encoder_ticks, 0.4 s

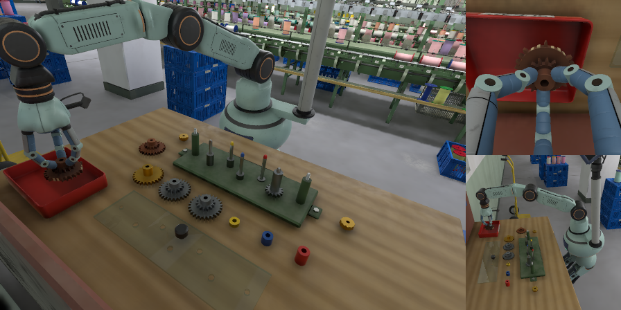R joints 10 53 36 2 81 -71, 652 -122 91, 0 0 -100, 49 87 0, 19, tips 0 -16 146, 16 10 146, -16 9 146. Torso joints 227. Base. Camera 841 449 446, -72 -42 -55, -54 84 8
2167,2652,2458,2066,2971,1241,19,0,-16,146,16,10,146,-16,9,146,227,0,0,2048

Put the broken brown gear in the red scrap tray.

2166,2655,2481,2066,2946,1241,5,0,3,136,-7,-3,131,7,-6,132,227,0,0,2048
